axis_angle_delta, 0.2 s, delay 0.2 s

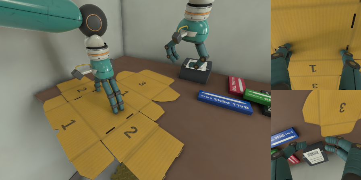R 621 -56 896, 25 -1 -97, 54 83 13, 44, tips 0 -31 130, 12 30 131, -12 30 131. L 492 193 795, 1 -1 -100, 60 80 -1, 126, tips 0 77 144, 12 -75 146, -12 -75 146. Base. Head 13 34. Camera 194 19 1049, 81 19 -56, 23 -97 0

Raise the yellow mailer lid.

right position: 0.0 0.1 0.0; gripper: 4.4; thumb: 0.0 0.0 0.0; index: 0.0 0.0 0.0; middle: 0.0 0.0 0.0
left position: -1.8 1.0 -1.2; rotation: 0.18 0.13 -0.98 4.5; gripper: 11.9; thumb: 0.0 -1.4 0.6; index: 0.0 0.9 0.4; middle: 0.0 0.6 0.3
base: 0.0 0.0 0.0
